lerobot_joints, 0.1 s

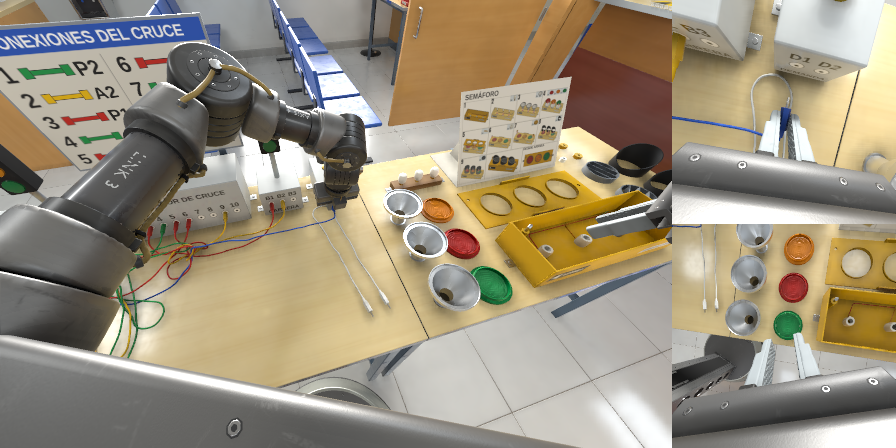R joints 143 71 -123 127 -69 19 -75, 441 -374 297, 30 30 -91, 71 -71 0, 26. L joints 99 1 -124 80 -64 -6 15, 624 102 69, 32 16 -93, 43 -90 0, 12. Torso joints 724. Base. Camera 125 12 614, 62 10 -78, 16 -99 0
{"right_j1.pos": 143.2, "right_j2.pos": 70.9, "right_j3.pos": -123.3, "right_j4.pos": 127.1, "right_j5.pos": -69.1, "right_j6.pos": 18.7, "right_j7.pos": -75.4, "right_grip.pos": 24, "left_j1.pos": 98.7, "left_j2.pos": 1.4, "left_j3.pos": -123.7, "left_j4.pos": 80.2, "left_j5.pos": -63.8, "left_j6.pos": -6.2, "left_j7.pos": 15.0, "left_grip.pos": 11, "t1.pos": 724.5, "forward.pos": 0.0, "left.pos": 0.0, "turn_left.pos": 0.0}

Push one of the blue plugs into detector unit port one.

{"right_j1.pos": 143.3, "right_j2.pos": 71.0, "right_j3.pos": -123.3, "right_j4.pos": 127.2, "right_j5.pos": -69.1, "right_j6.pos": 18.7, "right_j7.pos": -75.4, "right_grip.pos": 24, "left_j1.pos": 97.6, "left_j2.pos": 1.4, "left_j3.pos": -124.4, "left_j4.pos": 78.2, "left_j5.pos": -62.6, "left_j6.pos": -6.6, "left_j7.pos": 13.4, "left_grip.pos": 0, "t1.pos": 724.6, "forward.pos": 0.0, "left.pos": 0.0, "turn_left.pos": 0.0}
